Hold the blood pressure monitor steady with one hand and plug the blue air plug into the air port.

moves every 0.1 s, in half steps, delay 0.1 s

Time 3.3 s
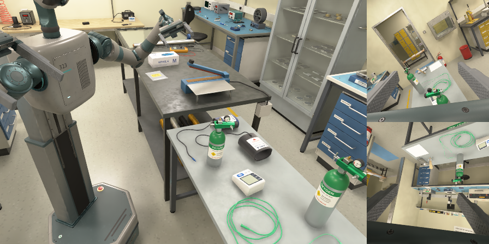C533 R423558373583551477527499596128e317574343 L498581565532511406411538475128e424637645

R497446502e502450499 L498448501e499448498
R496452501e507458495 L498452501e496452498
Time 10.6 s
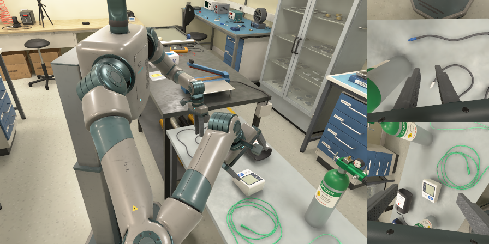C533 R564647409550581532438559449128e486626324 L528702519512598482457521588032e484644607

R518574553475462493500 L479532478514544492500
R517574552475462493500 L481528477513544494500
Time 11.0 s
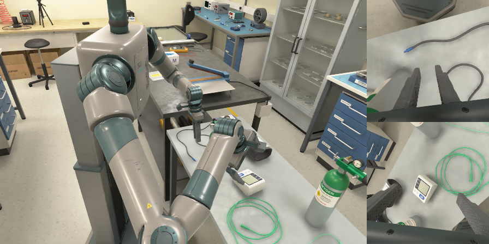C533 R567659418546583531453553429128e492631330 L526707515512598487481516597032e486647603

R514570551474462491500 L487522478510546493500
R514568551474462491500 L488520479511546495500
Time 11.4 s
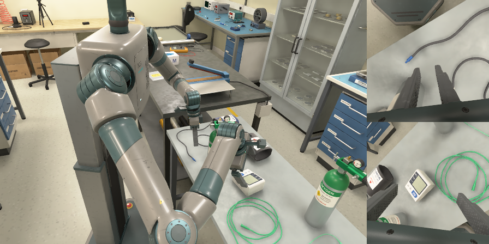C533 R570672427543586529475542413128e497635337 L524711511513599490510509599032e489650599

R510566549475460493500 L489514478510544493500
R511566546477460492500 L490514480508546494500
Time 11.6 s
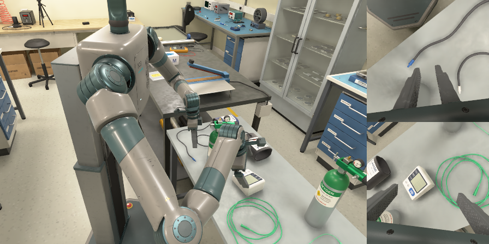C533 R571676430542587528483537409128e500637340 L523712510513599491519507598032e491651598

R509564547477462492500 L491512477508546494500
R508562546477462492500 L492510479508546494500
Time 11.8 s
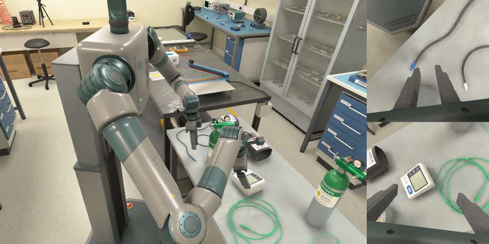C533 R572681434541587527494532405128e503638343 L523713508513599491532504595032e492651596

R507560544477462492500 L492508479508546494500
R506558543477460492500 L495508479508546494500
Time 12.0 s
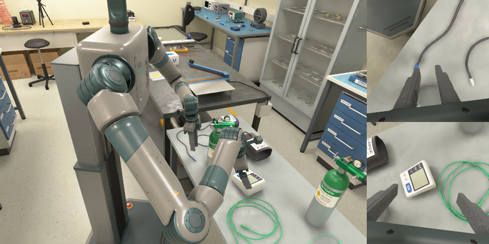C533 R573687437540588525505525403128e505639347 L522714507514599492544501590032e494652595

R506556543477460492500 L495508479508546494500e533496481
R505556541477460492500 L497506478508544494500
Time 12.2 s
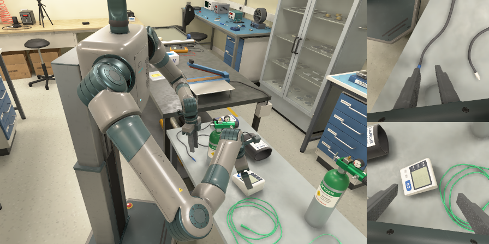C533 R573691441539589524517519403128e508639350 L522715505515599492555498584032e496652593

R503554539479462491500 L495506479508544494500
R501552536480462492500 L496504481507542495500
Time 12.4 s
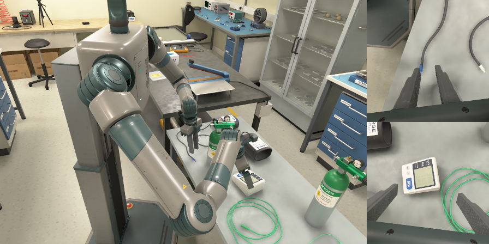C533 R574696444539590522528512405128e510640353 L522715503515599493565496576032e499652592

R500544532483466493500 L497502482507538495500
R501536526485472493500e515508528 L498500484505532497500
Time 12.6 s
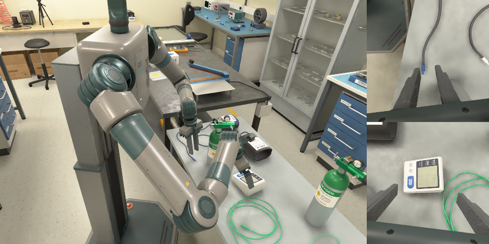C533 R574701448538590521540505408128e512640356 L522716502516598493574493566032e501651591

R500526520489480495500 L496500488503524498500
R496518512492486496500 L499500491502518499500
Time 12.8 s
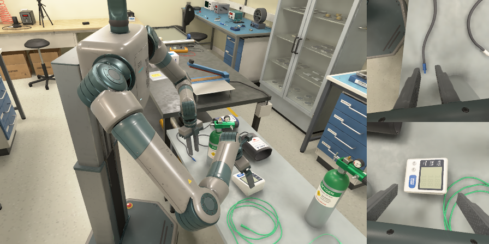C533 R574703449538590521544502410128e513641358 L522716501516598493578492562032e502652590

hold
R497502502497496500500
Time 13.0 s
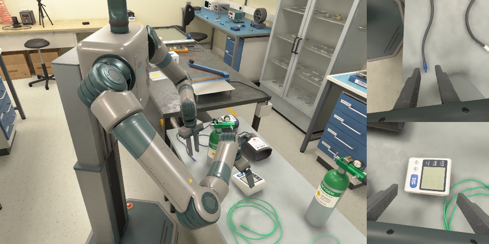C533 R574704450538590520547500412128e513641359 L522716500516598493580492559032e503651589

hold
hold
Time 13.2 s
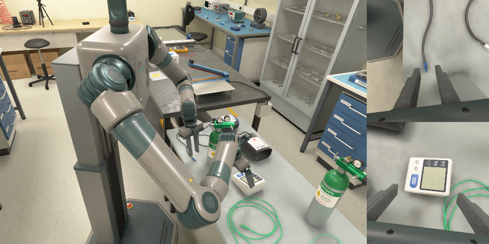C533 R574704450538590520547500412128e513641359 L522716500516598492581492558032e503651589

hold
hold
hold
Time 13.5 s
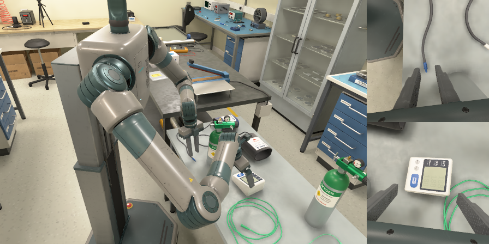C533 R574704450538590520547500412128e513641359 L522716500516598492581492558032e503651589

R497496500 L496498501
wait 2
R497498500 L497498500
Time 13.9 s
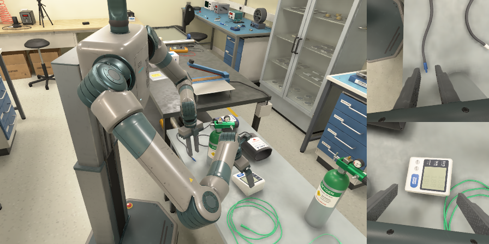C533 R574704450538590520547500412128e513641359 L521716500516598492581492558032e503651590

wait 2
R498506501 L496502498502500503500
R502516503 L496508498505500507500
R507532507 L496518498506500513500
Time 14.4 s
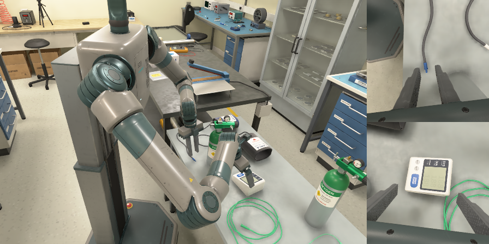C533 R574704450538590520547500412128e513641359 L521716500515599493581492558032e503652589

R514544512 L496528498510500517500
R519554513 L496536498510500520500
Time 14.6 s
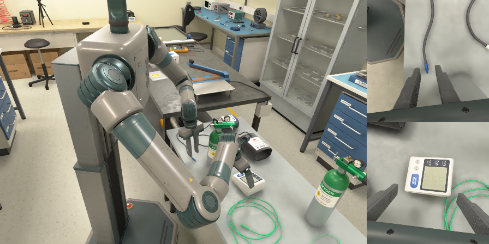C533 R575708451538590520547500412128e513642361 L521719500510599496581494558032e505652587

R522556514 L496538498510500520500
R523556511500500500500 L496536501508500514500
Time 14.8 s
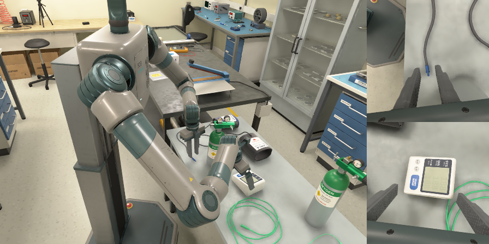C533 R577712452538590520547500412128e513644363 L521721500506600498581497558032e506653585

R520552510 L496530501504500509500
R515542507 L496522501
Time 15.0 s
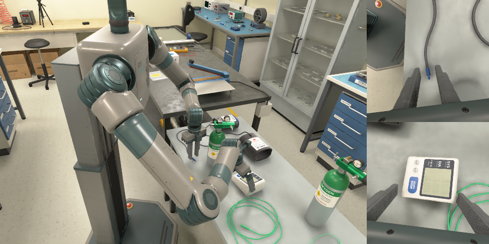C533 R579718453537591520547500412128e514645365 L521725500501600500581499558032e507654584

R510530507 L497514500
R505516504 L497508500
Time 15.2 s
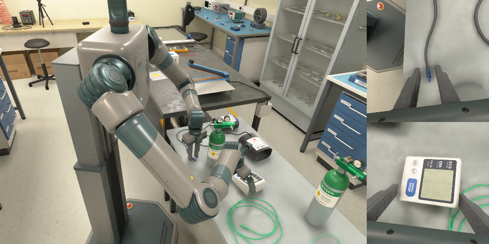C533 R580720454537591520547500412128e514646367 L521726500500600500581500558032e506654583

hold
hold
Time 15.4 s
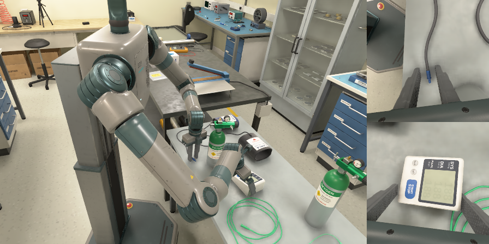C533 R581722454537591520547500412128e514646368 L520727500500600500581500558032e506654583

L499498498500500500490
hold
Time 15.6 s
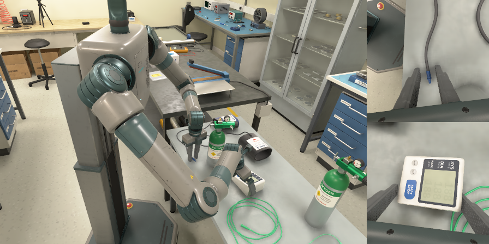C533 R581722454538590520547500412128e514646368 L520727500500600500581500558032e506654583

hold
L498498501
hold
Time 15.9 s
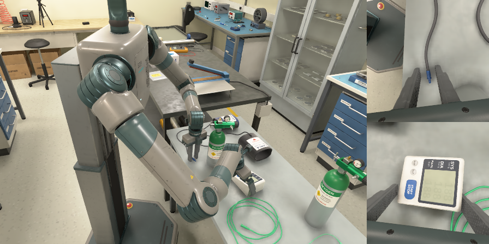C533 R581722454538590520547500412128e514646368 L521727500500600500581500558022e506654583

hold
hold
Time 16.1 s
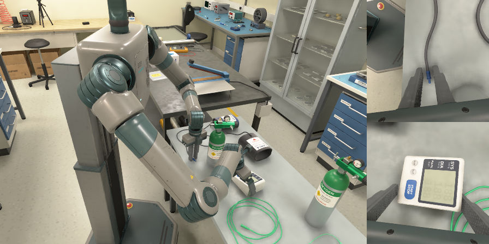C533 R581722454538590520547500412128e514646368 L521727500500600500581500558022e506654583

R497498500500500500460 L499498498502500499478
R497498500500500500460
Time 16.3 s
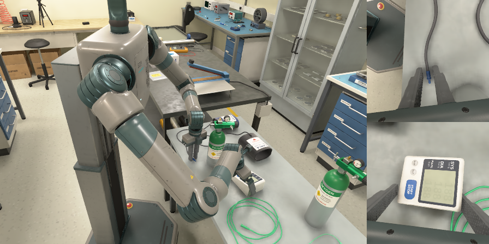C533 R581722454538590520547500412119e514646368 L521727500500600500581500558007e506654583

R498498501500500500460
R498498501500498500490 L497500500500500500500
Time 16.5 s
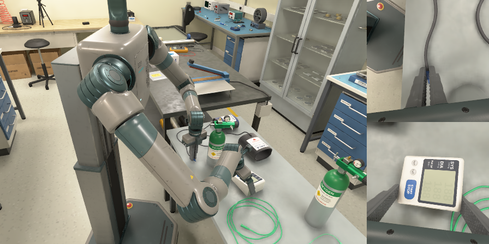C533 R581722454538590520547500412120e514646368 L521727500500600501581499558007e506654583

R498498501500498500490
R498498501500498500490
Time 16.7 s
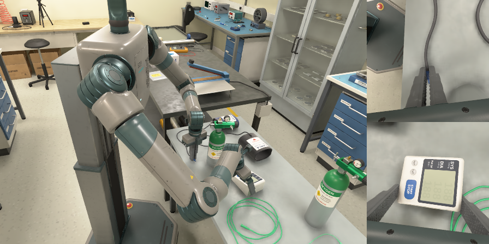C533 R581722454537591520547500412120e514646368 L520727500500600501581500558007e506654583

R498498501500500500500
hold
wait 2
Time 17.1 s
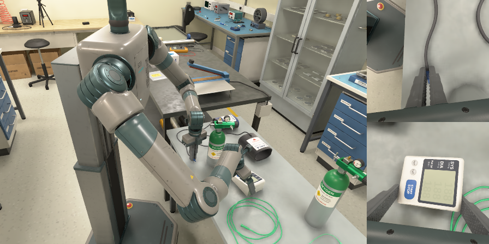C533 R581722454537591520547500412120e514646368 L520727500500600500581500558007e506654583

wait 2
L497494502499504498500
L496488505498506494500
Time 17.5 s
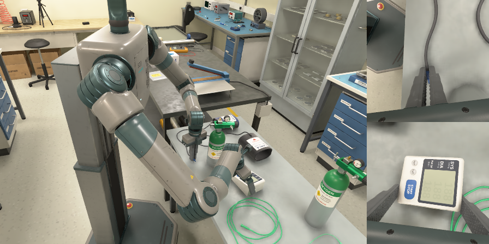C533 R581722454537591520547500412120e514646368 L520727500500600500582500558007e506654583

L494478512496514488500
L493474517496520483500
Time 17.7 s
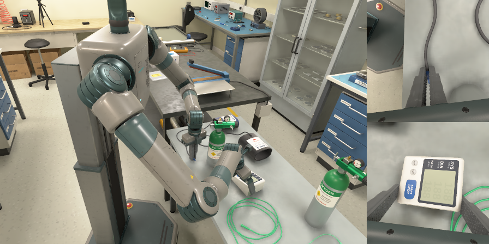C533 R581722454537591520547500412120e514646368 L520726501503600500583498556007e506653585

L495470523492526479500
L495472528493532476500
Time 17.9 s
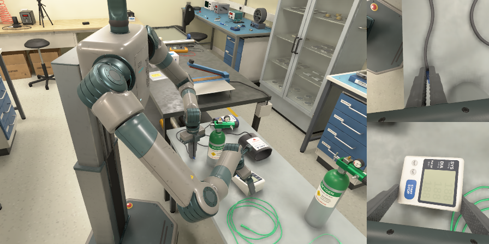C533 R581722454537591520547500412120e514646368 L520723503508600498587494550007e504652588

L502472530493534473500
L509472533495536472500
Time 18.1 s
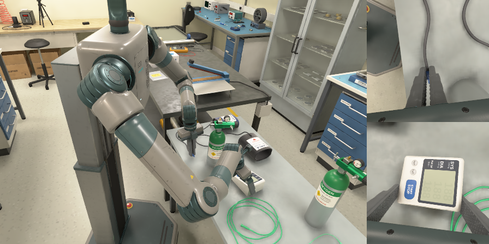C533 R581722454537591520547500412120e514646368 L520721505515599494590489542007e502649593

L519472533496538473500
L527470535496538473500
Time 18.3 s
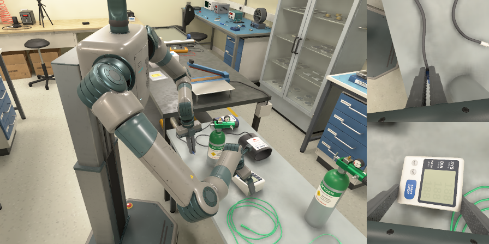C533 R581722454537591520547500412120e514646368 L521719509523597491594481530007e501645598

L537466535497540475500
L546462534497540475500
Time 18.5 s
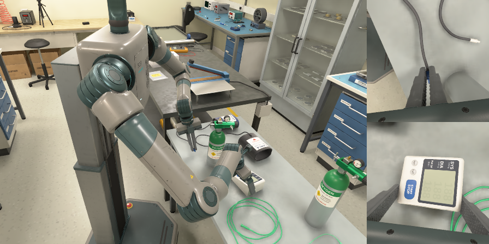C533 R581722454537591520547500412120e514646368 L524717511527595488594476522007e500641603

L555458532498540477500
L564456531498540477500
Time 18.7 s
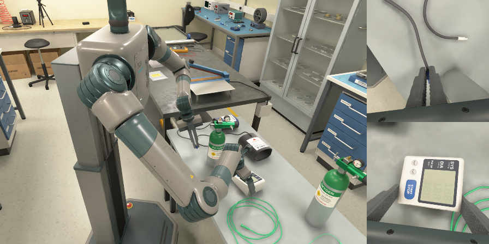C533 R581722454537591520547500412120e514646368 L528714514532593484595470512007e499635607

L572452529499540478500e509418547
L581448528499540478500e510418542
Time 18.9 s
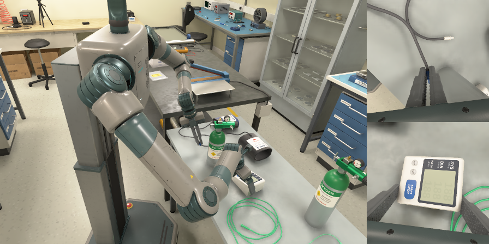C533 R581722454537591520547500412120e514646368 L534710516536591480593464501007e500629611

L591444524500540480500e519418533
L599442518502540482500
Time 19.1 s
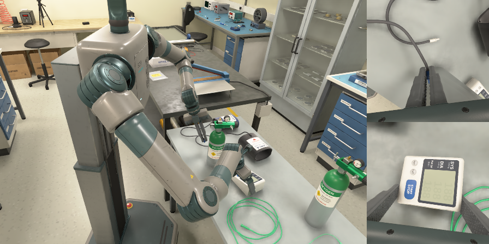C533 R581722454537591520547500412120e514646368 L543705519539589475590458488007e501622615

L606438511504540485500
L611438504505540487500
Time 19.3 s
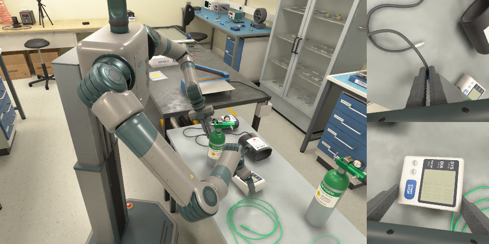C533 R581722454537591520547500412120e514646368 L551700520539588472586454477007e503616616

L615438496506540488500
L618440490507540490500
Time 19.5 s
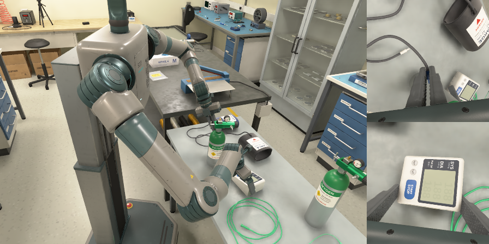C533 R581722454538590520547500412120e514646368 L558697520539587470583453470007e506612617

L617442481507538493500
L615446472508536494500
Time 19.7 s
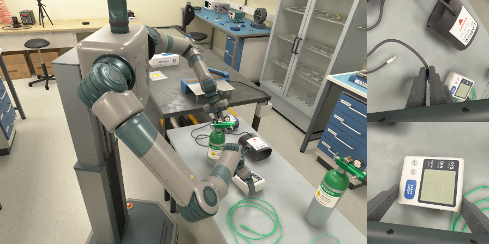C533 R581722454537591520547500412120e514646368 L568692519537587467578452460007e511608615

L613452462510536497500
L608460452514534500500
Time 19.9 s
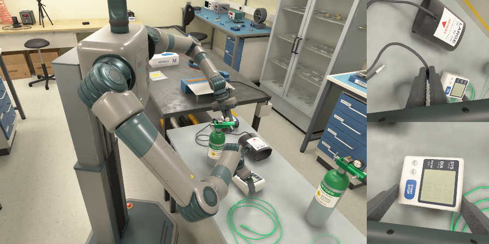C533 R581722454537591520547500412120e514646368 L577688517535587466573452451007e517606612

L603472444518534504500
L597484436520534508500e613480400
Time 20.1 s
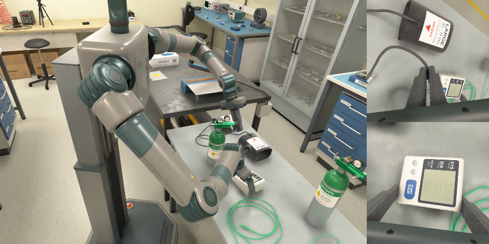C533 R581722454537591520547500412120e514646368 L586686513531589466568455442007e525604606

L587500429523534511500
L575514422525532514500
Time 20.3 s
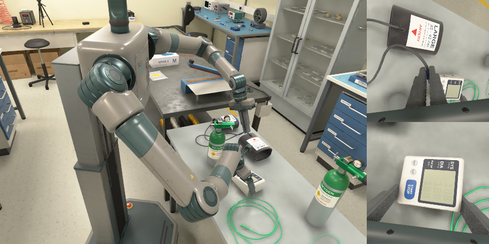C533 R581722454537591520547500412120e514646368 L596686506523593470562462431007e534602598

L559532421528528515500
L545544421528524515500
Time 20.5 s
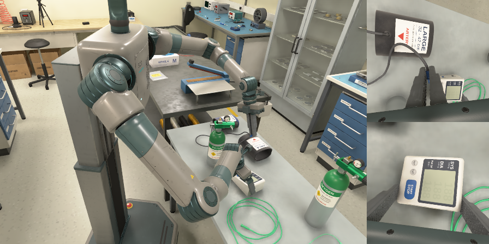C533 R581722454537591520547500412120e514646368 L600688501518595474559468426007e542602588

L529552430526518513500
L519552440524514513500
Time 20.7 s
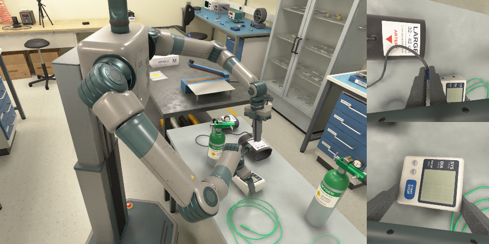C533 R581722454537590520547500412120e514646368 L603692495512597480555477420007e549604577

L509542457519510509500
L504530470512506506500
